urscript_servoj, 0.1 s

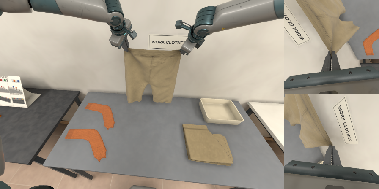R joints 129 26 -131 99 -106 49 -159, 792 -168 1380, 71 0 -71, 61 -50 61, 3. L joints 125 27 -123 93 84 -55 -44, 792 165 1380, 62 0 -78, -72 39 -57, 4. Torso joints 931. Base. Head 6 45. Camera 139 8 1658, 70 7 -71, 10 -100 0
servoj([2.2539, 0.4551, -2.2850, 1.7295, -1.8441, 0.8476, -2.7757]) # right
rq_move(249) # right
servoj([2.1836, 0.4724, -2.1545, 1.6276, 1.4627, -0.9653, -0.7649]) # left
rq_move(247) # left
set_torso([0.931])
set_base([0.000, 0.000, 0.0000])
set_head([0.0991, 0.7801])

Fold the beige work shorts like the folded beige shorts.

servoj([2.2199, 0.4403, -2.2816, 1.6690, -1.9160, 0.8224, -2.7465]) # right
rq_move(245) # right
servoj([2.1508, 0.4527, -2.1410, 1.5408, 1.4566, -0.9437, -0.8120]) # left
rq_move(242) # left
set_base([0.000, 0.000, -0.0002])
